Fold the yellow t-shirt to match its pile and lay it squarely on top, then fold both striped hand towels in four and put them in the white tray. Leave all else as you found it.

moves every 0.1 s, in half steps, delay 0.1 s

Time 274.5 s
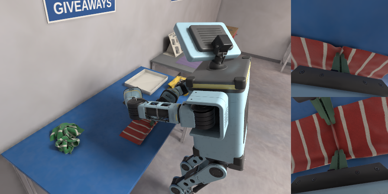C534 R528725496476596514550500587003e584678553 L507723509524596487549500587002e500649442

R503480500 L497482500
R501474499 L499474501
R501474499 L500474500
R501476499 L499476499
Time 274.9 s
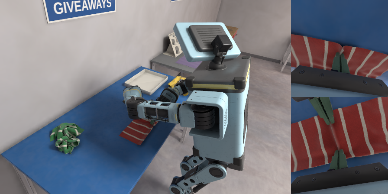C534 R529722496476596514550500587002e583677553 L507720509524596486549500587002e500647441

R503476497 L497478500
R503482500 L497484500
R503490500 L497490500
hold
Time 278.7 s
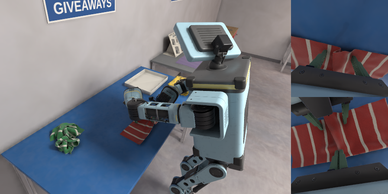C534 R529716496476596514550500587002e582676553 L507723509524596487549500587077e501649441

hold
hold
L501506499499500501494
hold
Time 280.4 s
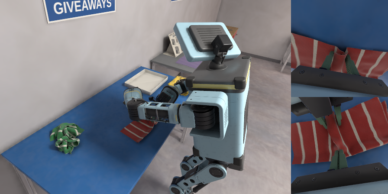C534 R529716496476596514550500587002e582676553 L508723509524596487550499587037e501650441

hold
L501506499497500500494
hold
L501508499500500500493
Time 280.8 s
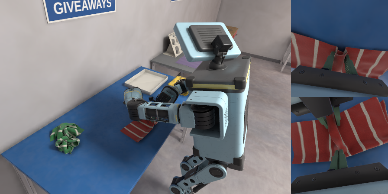C534 R529716496476596514550500587002e582676553 L508723509524596486550500587031e501650441

hold
L500506497
hold
L500506497499500499493
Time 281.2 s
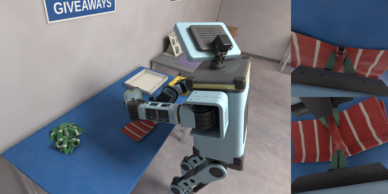C534 R529716496476596514550500587002e582676553 L508723509524596487550500587025e501650441

hold
L500508500500500500493
hold
L501506499500500500492
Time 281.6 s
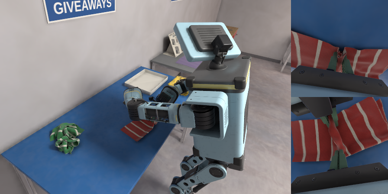C534 R529716496476596514550500587002e582676553 L508723509524596487550500587016e501650441

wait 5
L500508497
hold
hold
hold
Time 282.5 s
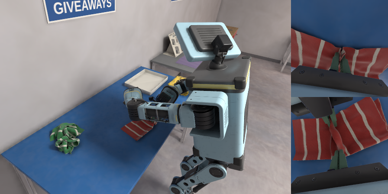C534 R529716496476596514550500587002e582676553 L508723509524596487550499587007e501650441

hold
L501506499
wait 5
L501508499
hold
hold
hold
L500506497
hold
hold
hold
hold
L501508499
hold
hold
hold
hold
L499506499
hold
L501506499
hold
hold
L501508499
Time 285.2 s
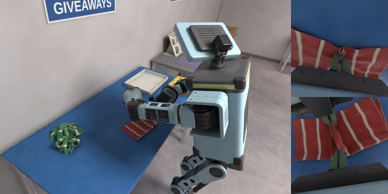C534 R529716496476596514550500587002e582676553 L508723509524596487550499587007e501650441

hold
hold
hold
L501506499
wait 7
L501508499
hold
hold
hold
L501506499
hold
hold
hold
hold
hold
hold
L501508499
hold
hold
R500494500 L500502497
R500486500 L500494497
R500470500e489486506 L499478499
R500456500e478470513 L499460501
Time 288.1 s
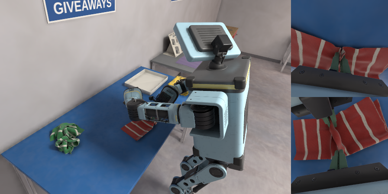C534 R529714496476596514550500587002e581675553 L508722508524596487550500587007e500649440

R501440501e467448519 L499442501
R503428500e460430521 L499432499
R501420499500498500500e459418522 L497422500
R501418499e460412521 L497420500499498499500
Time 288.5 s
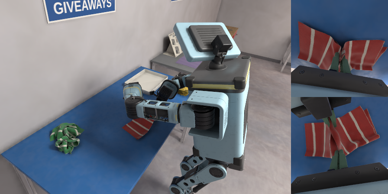C534 R529700496476596514550500587002e573661558 L507709508524596487550500587007e497642439

R501416501500498500500e463400520 L497416500
R501414501500496500500e467390522 L497414500500496500500
R500418503500494497500e476390518 L497418500500494500500
R500426503500494497500e487398515 L496426499500494500500
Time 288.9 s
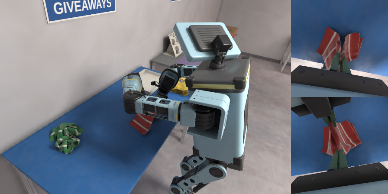C534 R529684496475596513548500588002e567644561 L507693508524596487548500588007e495635438

R499438504500492500500e496414513 L494438500500492500500
R500450506500490500500e504430514 L493450499500490500500
R499460510500484500500e509454516 L491460498500484500500
R495460514500480500500e515470519 L489460498499480501500
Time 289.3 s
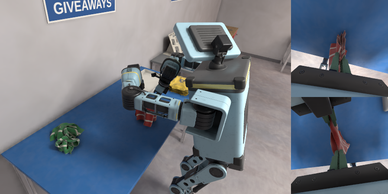C534 R529670498475596512542500591002e566623565 L506679508525596489542500591007e493627436

R494464519501474501500 L487464496500474503500
R493466523501470501500 L484466497503470503500
R494470524501468501500 L484472497503466503500
R491472525503466503500 L483474495501466501500
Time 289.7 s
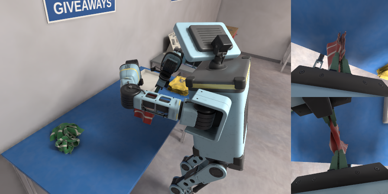C534 R527662502472596507522500597002e571620570 L503671507525597495523499597007e491624432

R490476526503466503500 L483478495501466501500
R489480525503466503500 L483482495503466503500
R488484522504468501500 L486486498503468503500
R488490522504472501500 L486490498503470503500e493488481
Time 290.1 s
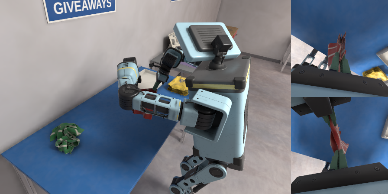C534 R525658506469595501500498600002e575619574 L500667506524597502500498600007e490622428

R487492521504474501500 L486492498503472503500
R485492519504474501500 L487494499503474503500
R485492519506474500500 L486494501503474503500
R485494519506474500500e513494509 L487496499503474503500
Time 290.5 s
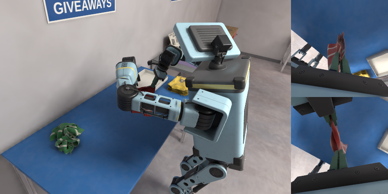C534 R522656511468595498480495598002e578619577 L497664506522597509479496598007e489621424

R483494519504472501500e513494509 L487496499506472503500
R483494519504472501500e510500509 L487496499506472503500
R483498519504474501500e507514507 L489500498504474501500
R481496521506474503500e506514505 L489496501503474503500
